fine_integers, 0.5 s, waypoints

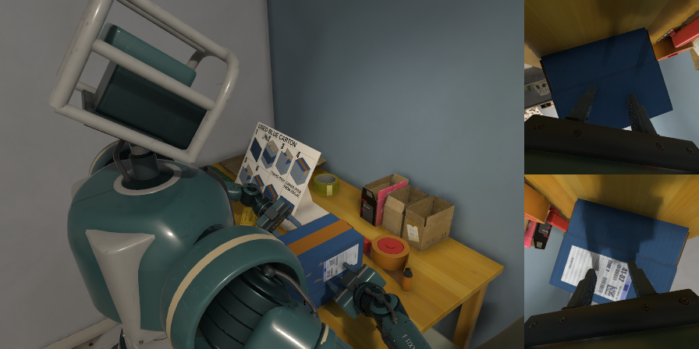R 418 -43 105, 28 89 -36, -86 7 -51, 51. L 435 147 104, 16 -92 -37, 86 -5 50, 50. Base. Camera -82 -497 756, 48 74 -46, 82 -57 -7
41848,-4280,10540,-15648,11928,4535,5089,43492,14747,10365,16567,10949,-5448,4983,0,0,0

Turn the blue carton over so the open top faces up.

42029,-2639,10544,-15696,11875,4583,5083,43401,12997,10371,16525,11025,-5372,4983,9,6,1
